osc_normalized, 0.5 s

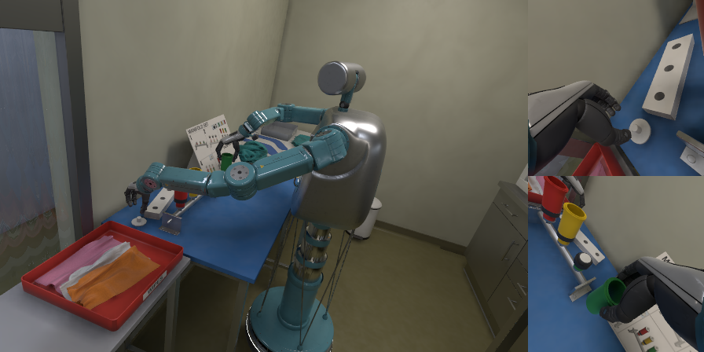R 490 -7 184, 2 0 -100, 93 37 2, 41, tips 15 16 124, 21 74 125, 4 70 125. L 647 402 77, 10 -4 -99, -94 33 -10, 41, tips 15 -19 124, 21 -75 125, 4 -75 125. Base. Camera 3 1214 724, 22 -88 -41, -93 -31 17

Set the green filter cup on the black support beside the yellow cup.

[0.117, 0.328, 0.111, 0.007, -0.002, 0.080, 0.46, 0.000, 0.000, 0.000, 0.000, 0.000, 0.000, 0.000, 0.000, 0.000, 0.000, 0.000, 0.000, 0.000, 0.000, 0.000, 0.15, 0.000, 0.000, 0.000, 0.000, 0.000, 0.000, 0.000, 0.000, 0.000, 0.000, 0.000, 0.000]
